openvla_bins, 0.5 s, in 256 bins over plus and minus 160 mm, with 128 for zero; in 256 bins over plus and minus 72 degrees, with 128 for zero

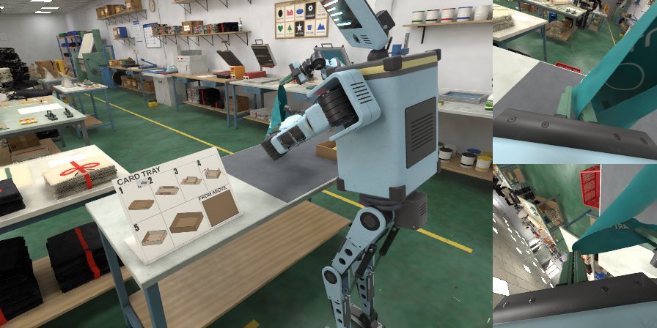R 190 -428 1569, -79 40 48, 41 91 -8, 1. L 152 -185 1588, -66 16 74, 67 -33 67, 13. Base. Camera 1474, -5 -92 -40

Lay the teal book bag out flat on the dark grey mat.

128 128 128 128 128 128 0 135 132 123 132 127 132 31 128 128 128
